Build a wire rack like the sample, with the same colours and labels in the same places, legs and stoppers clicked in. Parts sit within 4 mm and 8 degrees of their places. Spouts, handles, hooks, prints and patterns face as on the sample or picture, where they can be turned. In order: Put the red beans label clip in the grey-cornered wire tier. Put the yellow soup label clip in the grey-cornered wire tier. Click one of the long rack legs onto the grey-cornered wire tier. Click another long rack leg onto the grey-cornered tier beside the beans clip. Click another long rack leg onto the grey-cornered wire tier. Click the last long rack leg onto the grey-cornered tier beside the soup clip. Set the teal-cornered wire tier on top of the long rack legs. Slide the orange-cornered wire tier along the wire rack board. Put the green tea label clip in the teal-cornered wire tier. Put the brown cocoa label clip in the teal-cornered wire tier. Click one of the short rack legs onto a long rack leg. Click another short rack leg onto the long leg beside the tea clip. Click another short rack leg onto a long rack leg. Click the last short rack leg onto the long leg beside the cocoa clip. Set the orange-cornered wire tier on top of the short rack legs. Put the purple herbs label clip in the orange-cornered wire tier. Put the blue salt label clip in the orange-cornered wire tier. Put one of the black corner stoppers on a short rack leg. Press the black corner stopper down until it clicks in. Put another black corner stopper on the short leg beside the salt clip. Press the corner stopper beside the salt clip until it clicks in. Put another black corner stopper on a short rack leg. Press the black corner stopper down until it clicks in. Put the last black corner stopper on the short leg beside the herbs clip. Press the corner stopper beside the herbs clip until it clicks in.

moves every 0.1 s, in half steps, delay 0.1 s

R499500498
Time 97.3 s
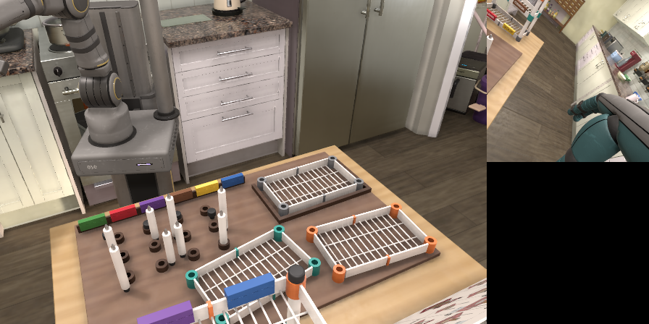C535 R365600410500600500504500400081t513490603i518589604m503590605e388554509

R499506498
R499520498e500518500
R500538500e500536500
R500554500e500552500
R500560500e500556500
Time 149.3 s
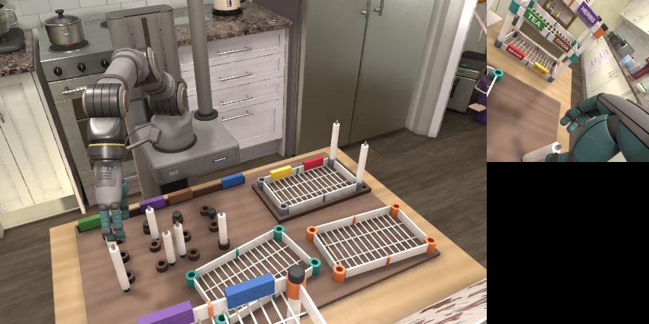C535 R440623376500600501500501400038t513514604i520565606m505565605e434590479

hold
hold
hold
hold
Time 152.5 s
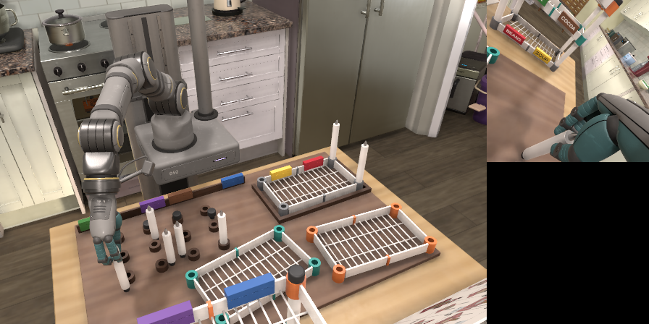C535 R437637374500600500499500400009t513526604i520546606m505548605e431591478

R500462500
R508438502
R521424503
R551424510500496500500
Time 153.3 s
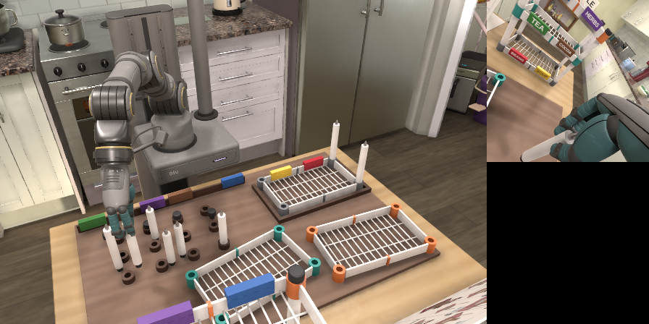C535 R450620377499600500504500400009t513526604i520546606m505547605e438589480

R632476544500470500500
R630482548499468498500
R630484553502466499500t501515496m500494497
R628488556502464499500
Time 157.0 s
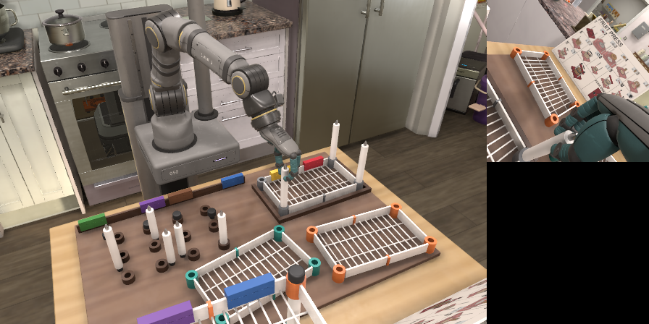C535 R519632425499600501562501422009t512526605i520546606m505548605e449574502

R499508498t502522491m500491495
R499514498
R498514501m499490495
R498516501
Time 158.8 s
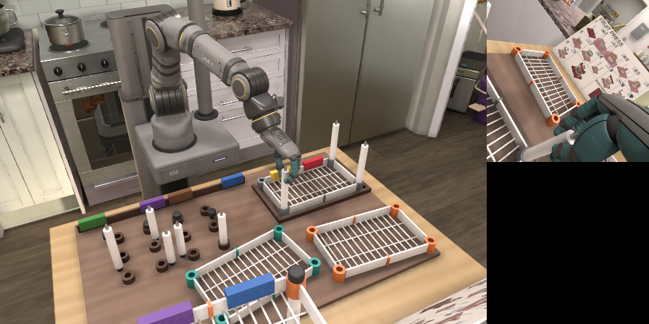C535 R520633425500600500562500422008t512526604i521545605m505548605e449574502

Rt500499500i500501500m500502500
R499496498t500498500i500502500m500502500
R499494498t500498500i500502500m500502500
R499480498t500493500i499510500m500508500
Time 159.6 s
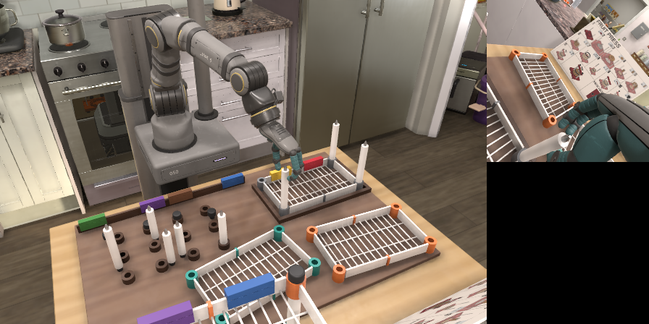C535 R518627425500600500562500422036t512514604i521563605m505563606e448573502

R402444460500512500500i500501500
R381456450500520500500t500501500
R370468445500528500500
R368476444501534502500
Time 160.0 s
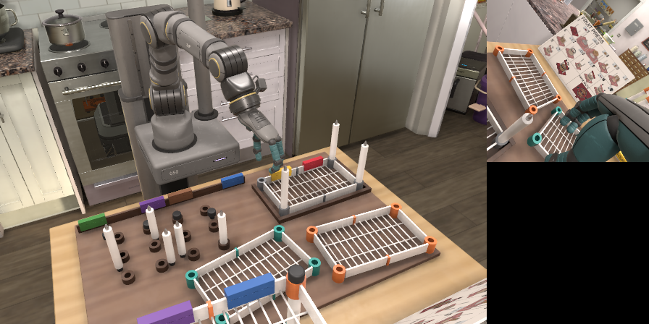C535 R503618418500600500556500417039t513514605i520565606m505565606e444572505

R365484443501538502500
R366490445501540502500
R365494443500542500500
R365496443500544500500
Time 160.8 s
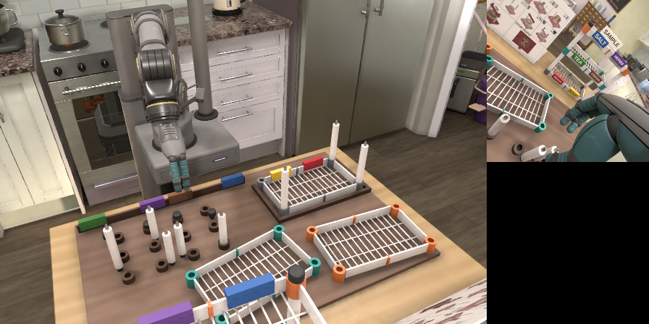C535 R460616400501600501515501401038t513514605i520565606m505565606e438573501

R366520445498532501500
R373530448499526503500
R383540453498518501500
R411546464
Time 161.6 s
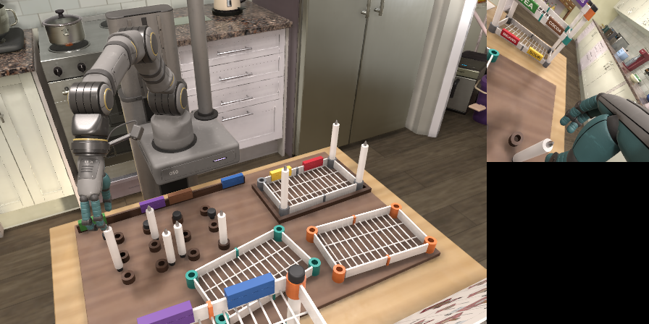C535 R429626387501600501495501400038t513514605i520565606m505565606e432579491

hold
hold
R504510500498500501500t500503500i500496500m500497500
R504522500t500505500i500494500m500494500
R506538498498500501500t500505500i500494500
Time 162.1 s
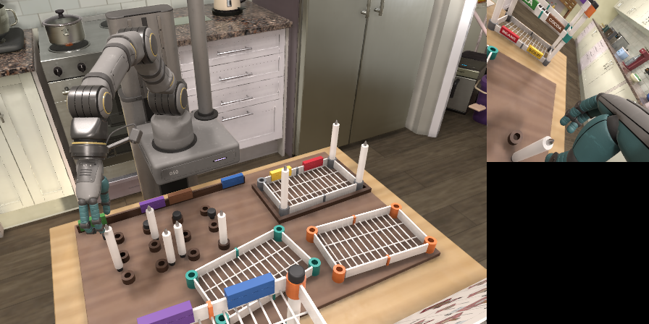C535 R429627387500600500494500400035t513515605i520563606m505563606e432579491

R504546500t500505500i500494500m500494500
R503546501t500505500i500494500m500494500
R500538500t500505500i500494500m500494500
R500524500t500505500i500494500m500494500
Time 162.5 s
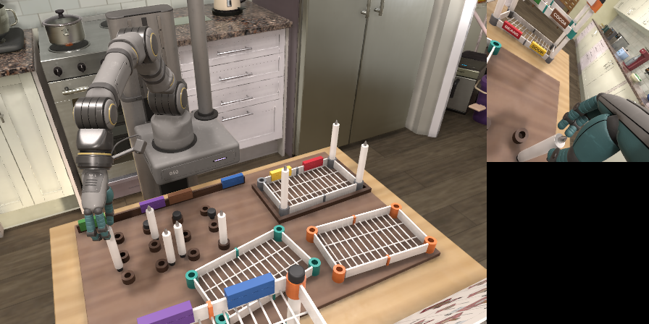C535 R430633387500600500494500400024t513520605i520556606m505557606e432579491

R500514500t500505500i500494500m500494500
R500506500t500506500i500493500m500494500
R500504500t500506500i500493500m500494500
Rt500503499i499498499m500498499
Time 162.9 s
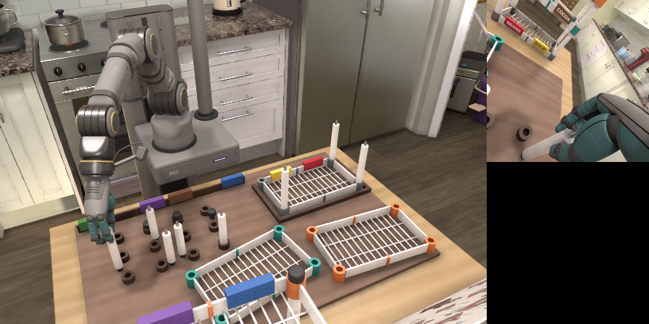C535 R430636387500600500494500400012t513525605i521550606m505550606e432579491

Rt501509497i498496498m500497498
Rt501515495i498494497m500495497
Rt502517494i498492497m500493497
hold
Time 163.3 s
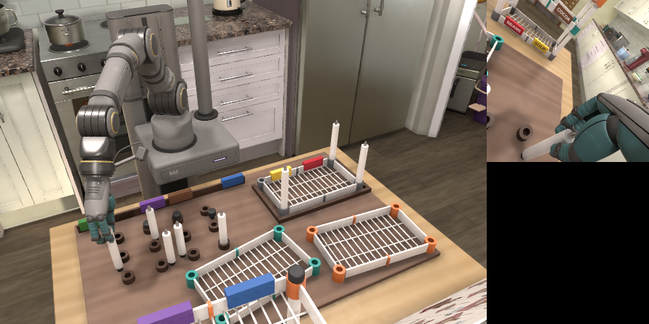C535 R430637387500600500494500400009t513527605i520549606m505548606e432579491

hold
R502482499m499493496
R502462499
R508436502
R519424507
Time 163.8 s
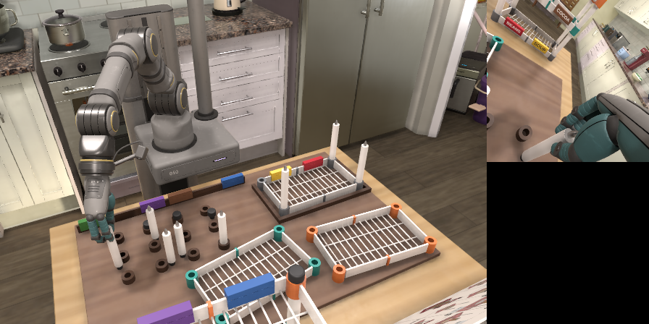C535 R430635387500600500494500400009t513527604i520549606m505548605e432579491

R545424523500496500500
R572432539500492500500
R596446558500484500500
R608460569500478500500
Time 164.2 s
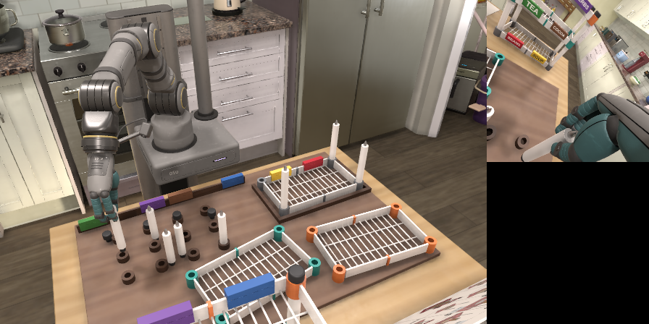C535 R436623390500600500496500400009t513527604i520549606m505548605e434577494

R612472576500470500500
R612478580500466500500
R610484584502462499500
R608488588502460499500
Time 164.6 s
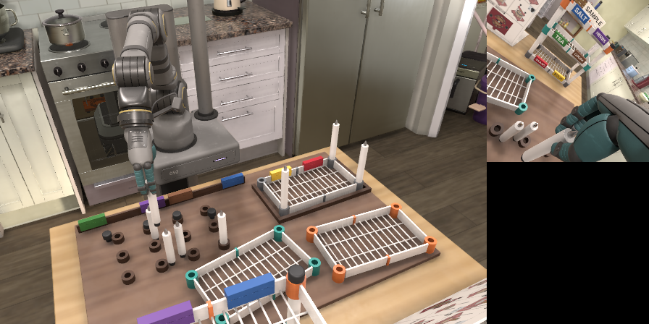C535 R455617403500600499513499401009t513527604i520549606m505548605e438570508

R607492591502456499500
R605496592502456499500
R604500593502456499500
R602502594502456499500
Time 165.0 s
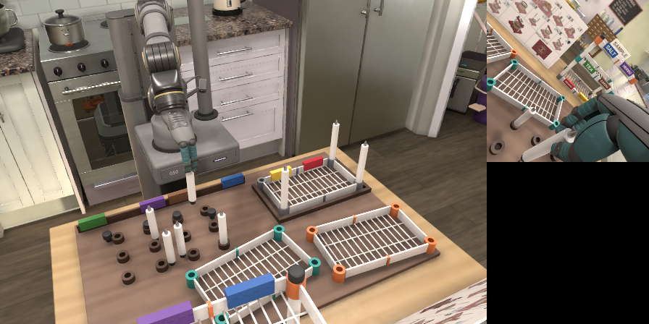C535 R473616418500600500536500407009t513527604i520549606m505548605e440567518

R602506594502458499500
R600508595502462499500
R600516595503466501500
R598522594503470501500
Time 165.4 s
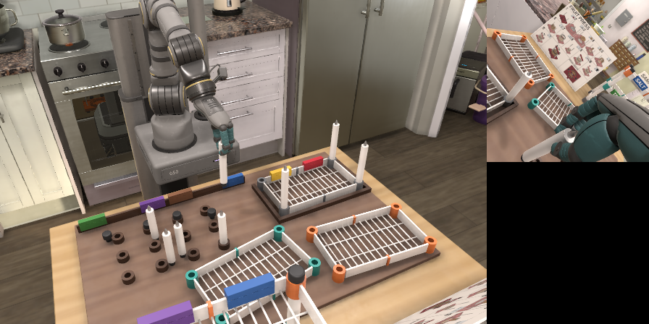C535 R489617434500600500556500417009t513527604i520549606m505548605e441567527

R593534590502478499500
R582544581502484499500
R561550559
R537550536
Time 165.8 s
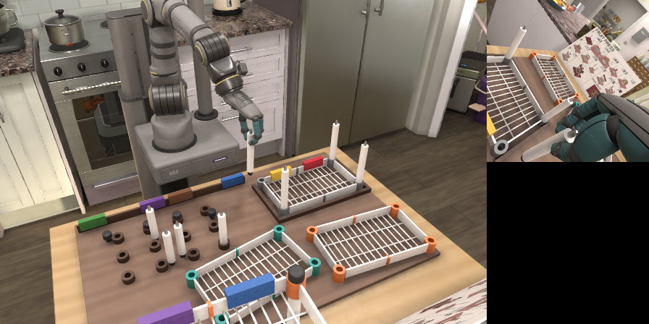C535 R502621447500600500565500424009t513527604i520549606m505548605e441567531

R517536515t501515495m500494497
hold
hold
hold
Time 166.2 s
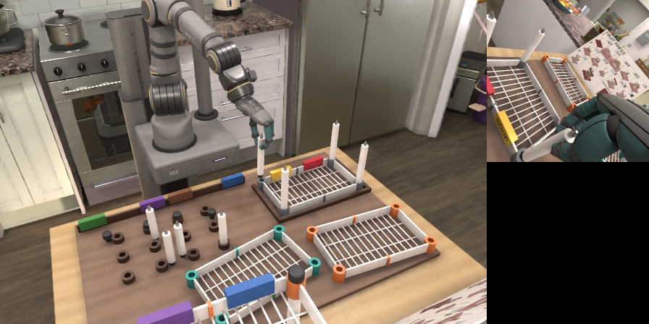C535 R507628452500600501567500426009t512527604i520549606m505549605e441567531

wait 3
R498500497
hold
hold
R498500497
hold
hold
R499500498499500498500
R501502497496500498500
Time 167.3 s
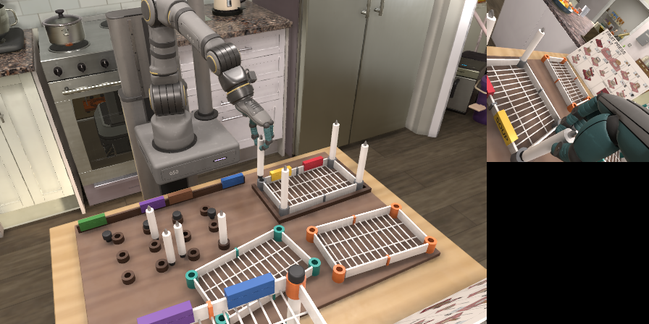C535 R507628452500600501567501426009t512527604i520549606m505549605e441567531

R501504497495500496500e505500511
R501508497
R499510498
R500510500
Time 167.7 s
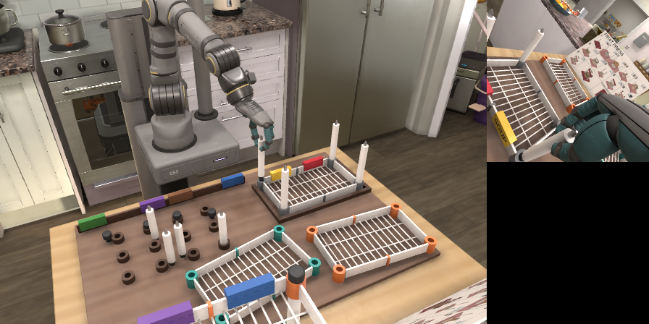C535 R507629451502600499567498426009t512527604i520549606m505549605e442567532

R500510500
R500512500
R499510498
hold
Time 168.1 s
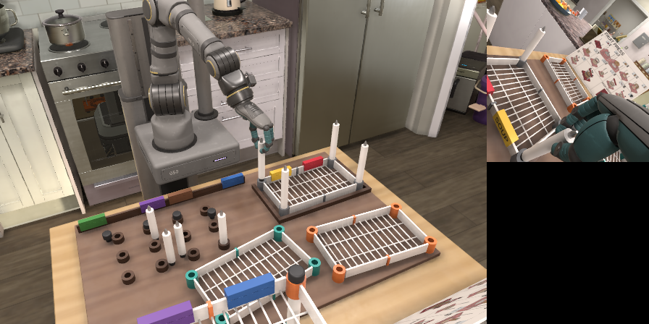C535 R507631452502600499567498426009t512527604i520549606m505549605e442567532

hold
hold
R499502498t502517494i498490496m499492497
R499504498t503520493i498488495m499491496
R499508498t503521492m499490496
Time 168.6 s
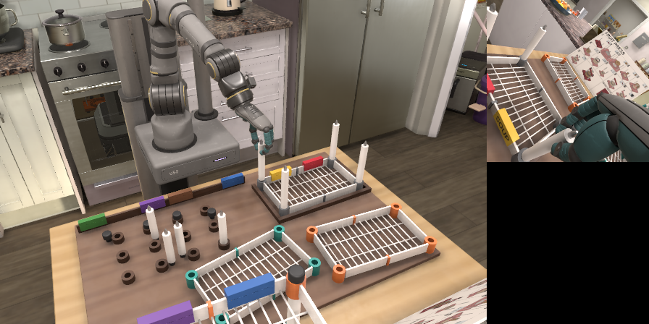C535 R507631451502600499567498426009t512527604i520549606m505549605e442567531

R500510500m500491496
R500512500
R500514500
R499516498
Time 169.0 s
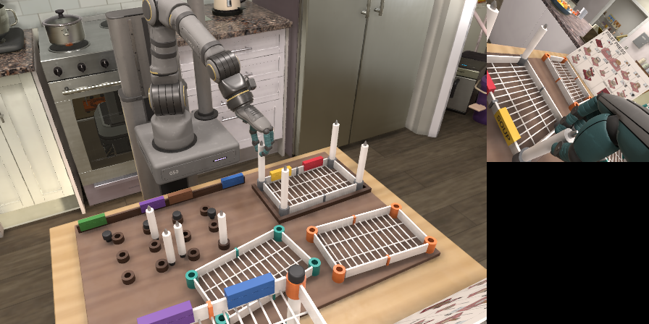C535 R507632452502600499567497426008t513527604i521548606m505548605e442567531

R499518498
R499522498
R499526498
R499530498m499491495
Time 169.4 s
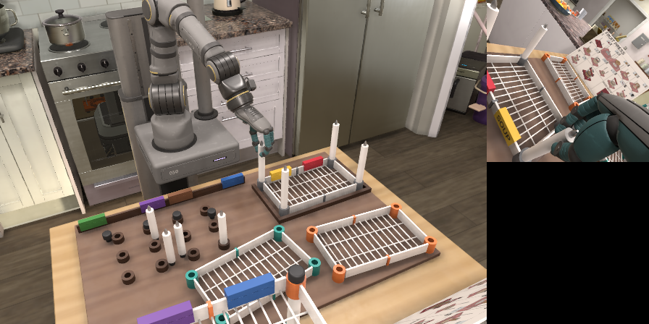C535 R507633452503600498567497426008t513527604i521548605m505548605e442567531

R501502497500500500500
R501500497501500502500
hold
hold
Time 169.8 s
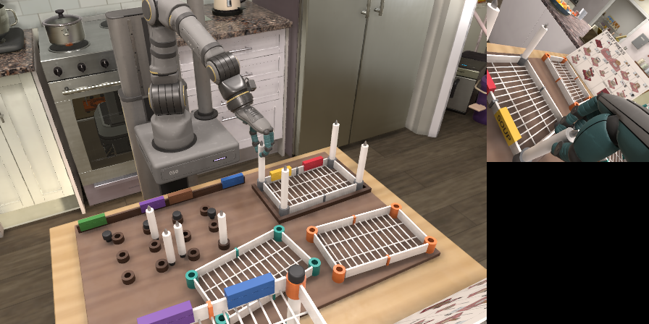C535 R507633452502600498567497426008t512527604i521548605m504548604e442567531

hold
hold
R499500498502500499500t502519493i498490496m500492496
Rt501509498i499496499m500496499
R499498498t500499500i500501500m500501500
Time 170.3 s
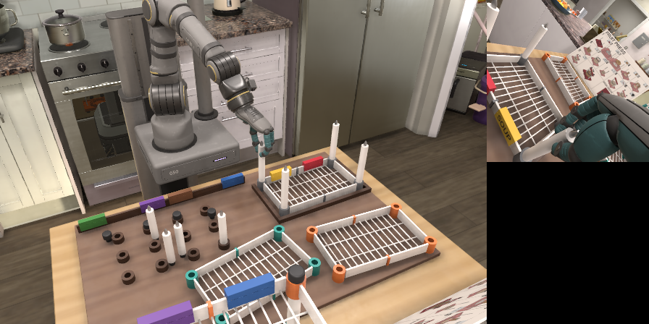C535 R507633452502600498567497425008t512527604i521548605m504548605e442567531

R499498498
R499498498t500498500i500502500m500502500
R499494498t500498500i500502500m500502500
R499486498t500496500i500504500m500504500
R499476498t501492500i499510500m500510500
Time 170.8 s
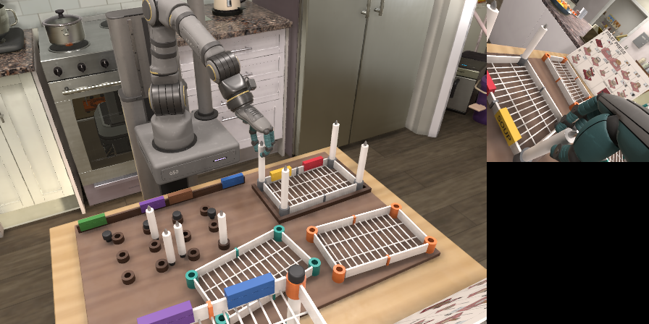C535 R507632452503600499567497425014t512524604i521551606m504551605e442567531

R499460498t501488500i499514500m501514500
R499446498t501491500
R499442498t500495500
R499450498
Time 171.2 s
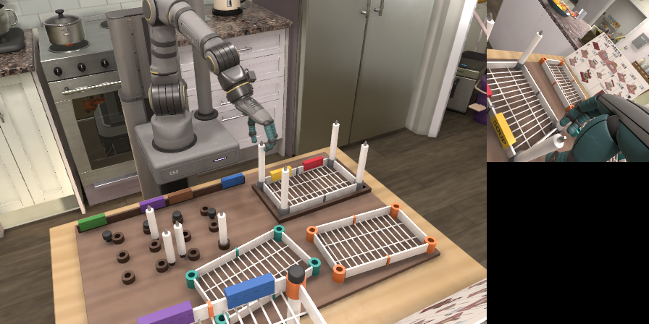C535 R507626451503600499567497425038t513514605i520564606m505564605e442567532

R499468498
hold
hold
hold
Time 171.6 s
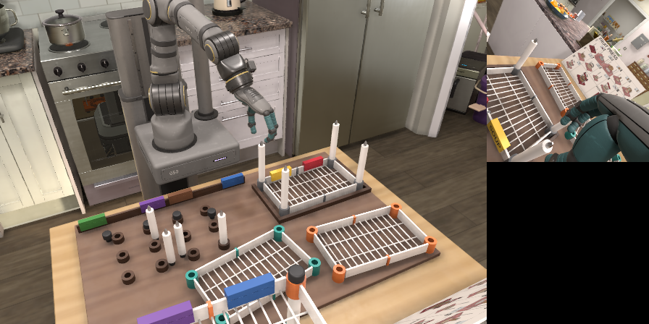C535 R507621452503600499567497425040t513513605i520566606m505565605e442567534

hold
B502504500
B509514500
B518527500
R505502497 B524535500
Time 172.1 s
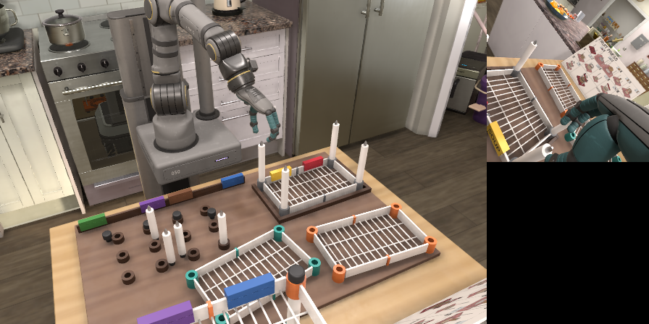C535 R512620451503600499567497425040t513513605i520566606m505565605e447567533

B523534500
B516524500
hold
hold
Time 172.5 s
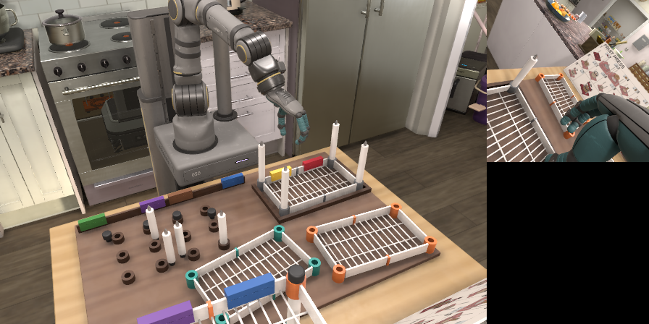C535 R525621449502600499567498425040t513513605i520566606m505565605e459567531

hold
hold
hold
hold
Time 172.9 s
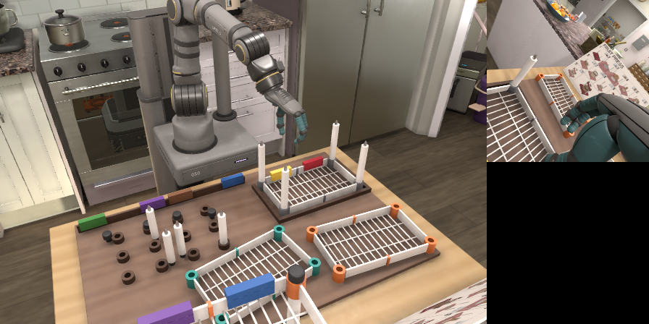C535 R524621449503600499567497425040t513513605i520566606m505565605e459567531

hold
R489504483t500505500i500495500m501496500
R479506463t500506500i500494500
R463500434501502502500i500494500m500495500
R453490411505504504500i500498500m500499500
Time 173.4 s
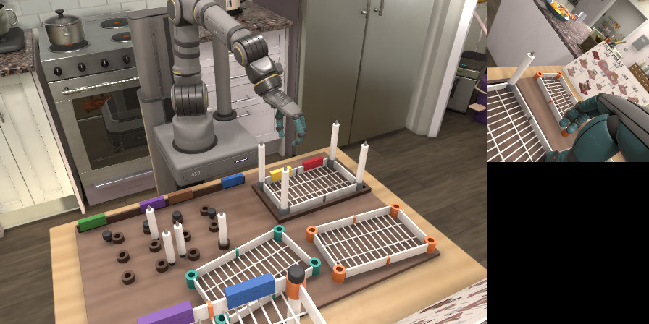C535 R522621446503600499567497425032t513517605i520561606m506562605e459567530

R445486390509506506500t501509498i499495499m500496499
R441492381511508510500t500502500i500498500m500499500
R440508375514510510500t500499500i500501500
R441526376515510512500t499497501i500502500
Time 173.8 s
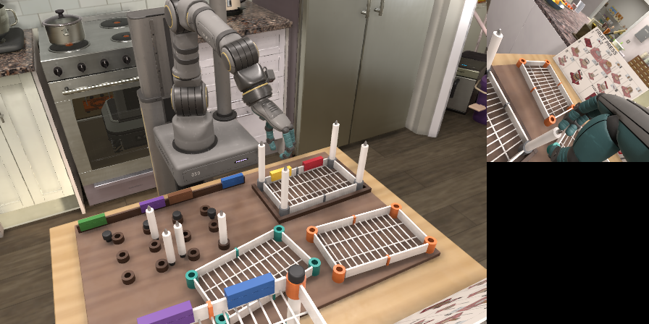C535 R513620427498600504564505423024t513521604i520558605m505559605e459568512

R441546381516512514500
R444562389516512514500
R445578398515512512500
R444588408512510511500
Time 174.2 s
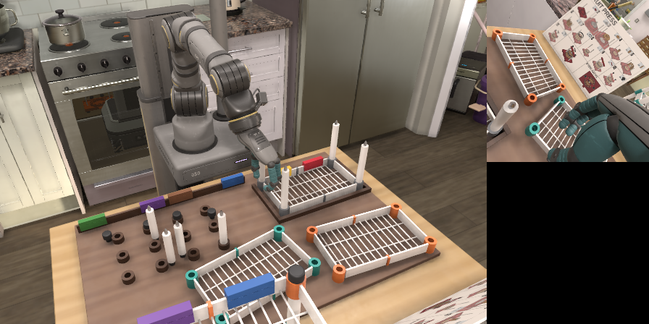C535 R505627410492599513559515420027t513520605i520559605m505559605e460573497

R447596420511508510500
R451596434507506507500
R462584451
R474566469
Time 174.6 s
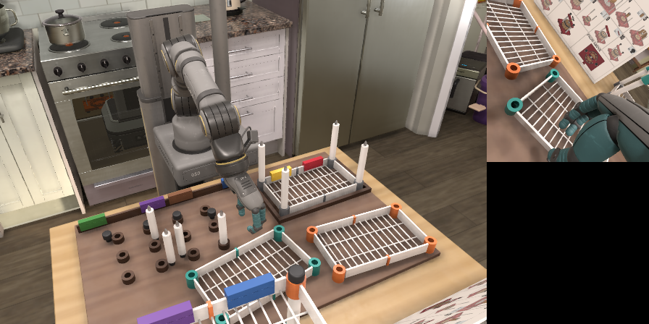C535 R497642398487597520554523419027t512520605i520559605m505559605e460583483

R485540484500500500500
hold
hold
hold
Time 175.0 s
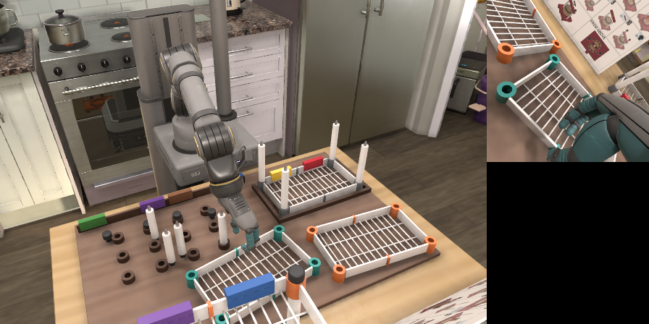C535 R494649395487597520554524419027t512520605i520559605m505559605e460587479

hold
hold
hold
R499498503
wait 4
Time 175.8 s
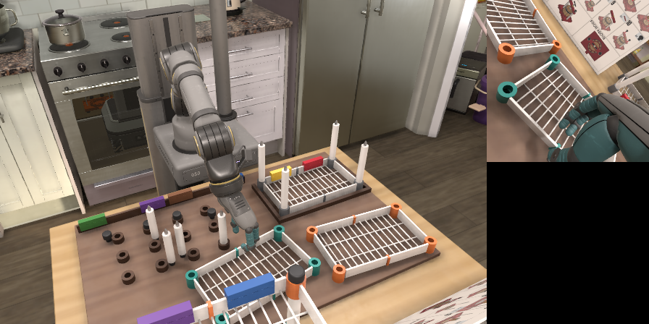C535 R494649395487597520554524419027t512520605i520559605m505559605e460587479

R502516499t500507500i500496500m500496500
R502534499
R502548499i500495500m500496500
R500548500t500506500i500495500m500495500
R500536500t500505500i500495500
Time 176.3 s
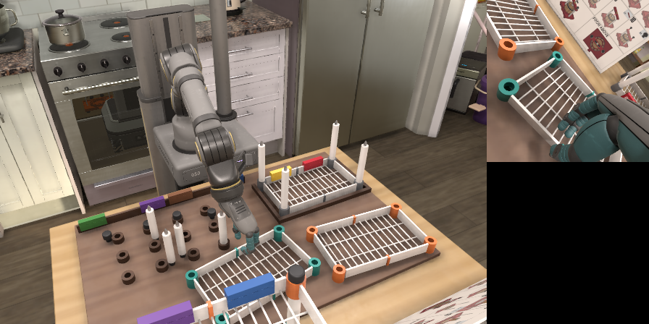C535 R494654395487597520554524419016t513526605i520555605m505555605e460588478

R500522500498500501500t500505500i500495500m500495500
Rt500506500i500495500m500495500
R500504500t500506500i500495500m500495500
Rt500503500i500495500m500495500
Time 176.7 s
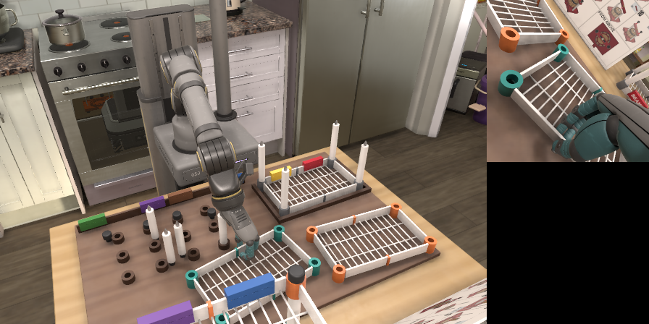C535 R495657395487597519554523419005t513532605i520548605m505549605e460588478

Rt500500499i500495500m500495500
Ri500501500m500497500
Rt501516495i499496498m500496498
Rt503528489i498492496m499492495
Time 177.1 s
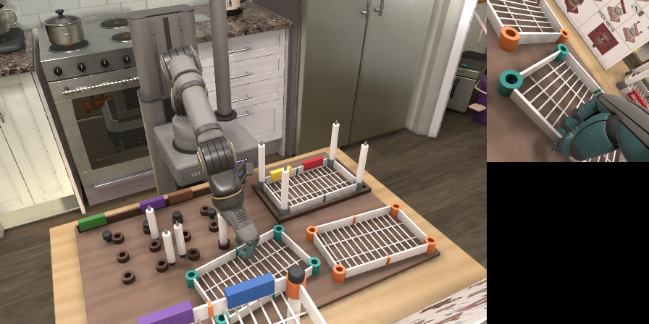C535 R495657395487597519554523419002t512531605i520545605m505545606e460588478

Rt505535482i497487493m499488492
Ri497486493
Rt505531483
R499496498m503487492
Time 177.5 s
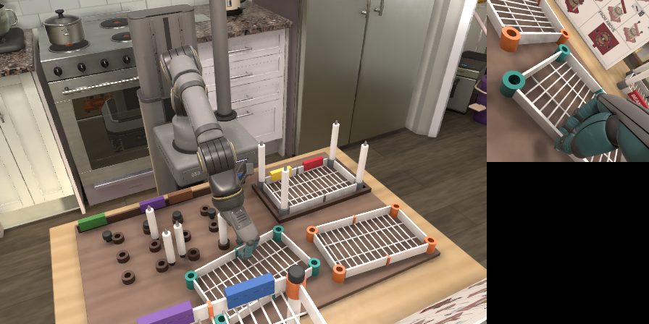C535 R495658395487597519554523419000t509534605i516545605m501546605e460588478

R499488498
R500474500
R500460500
R500444500
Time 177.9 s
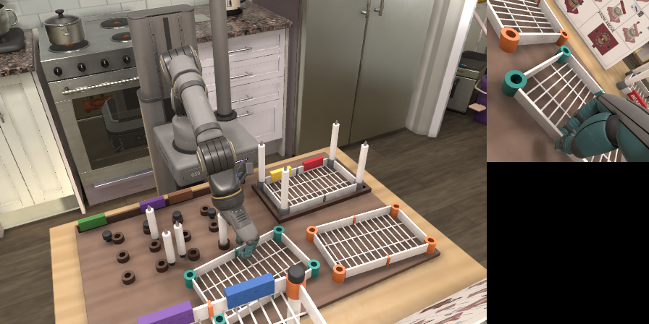C535 R495656395487597519554523419000t511535605i515545605m503545604e460588478

R500430500
R500420500
R500414500t506530484i501484493
R500416500
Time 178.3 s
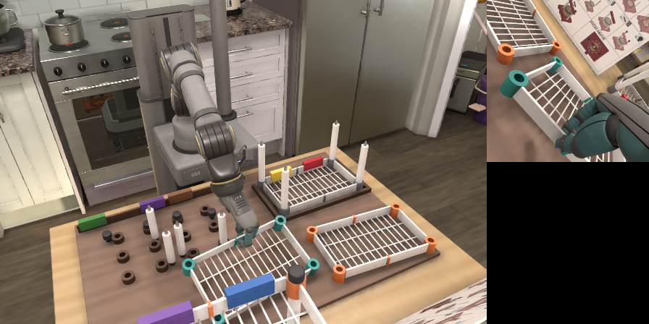C535 R495645395487597519554523419000t511536604i515547605m503546605e460586480

R500422500t505528485i500482492m501485492
R498434501
R497446499500500500500t504526486m500483490
R499462498
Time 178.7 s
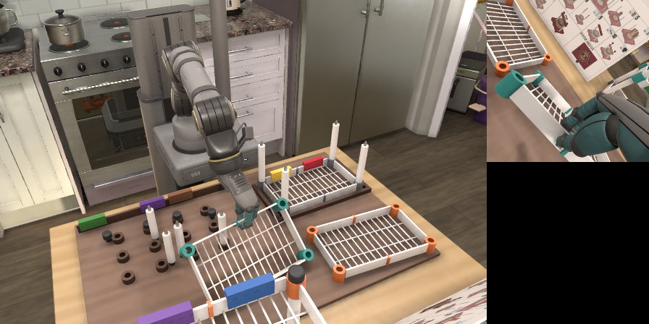C535 R495633395487597520554524419000t511538604i521547606m505549607e461586480

R499478498i495484492m498481487
R500490500
Rt506525487m496479487
hold
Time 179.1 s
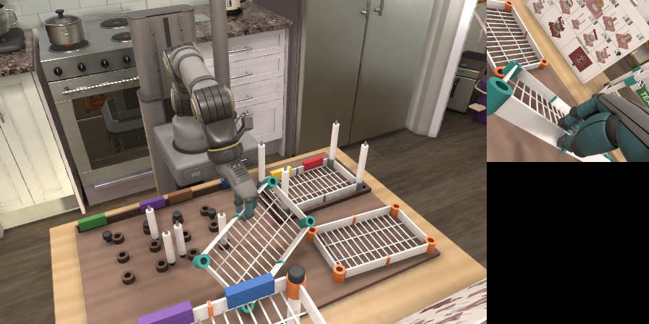C535 R494630395486597520554524419000t509538603i523544605m507550607e461586480

Rt509525487i494488494
Rt510525487
Rt511525487i493488494
Rt512525487m497478486
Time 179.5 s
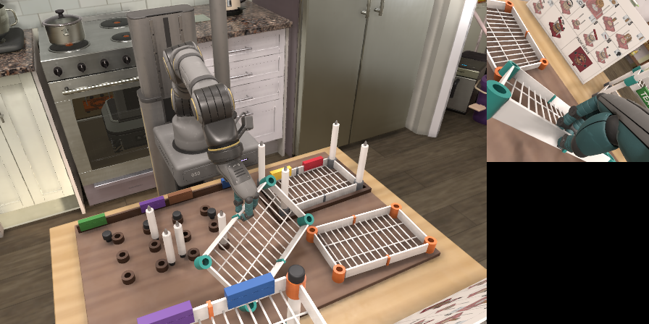C535 R494630395486597520554524419000t510538604i524543605m506550607e461586480

Rt513525486
Ri498484493
Ri499482492m498480487
hold
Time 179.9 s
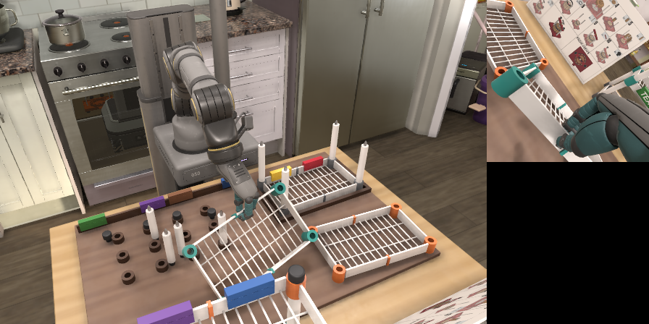C535 R494630395486597520554524419000t514538604i519548606m506548606e461586480

hold
hold
hold
hold
